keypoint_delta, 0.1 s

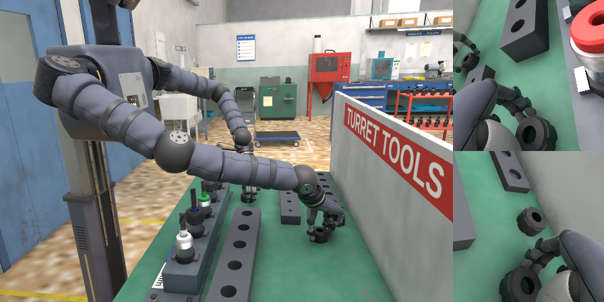R 251 473 735, 0 100 0, 82 0 57, 47, tips 15 12 125, 24 75 126, 6 73 126, -10 40 66, -21 39 60. L 62 473 990, 0 100 -1, -24 1 97, 49, tips 15 -12 124, 23 -77 125, 7 -74 126, -10 -40 66, -21 -40 59. Base. Camera 494, -1 29 96, 100 4 0

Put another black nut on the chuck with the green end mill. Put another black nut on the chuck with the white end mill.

R500500500503500502496500497t500499500i500494500m500500500r500500500l500500500 L500500500501499496499499505t500501500i500505500m500498500r500500500l500500500 B500500500
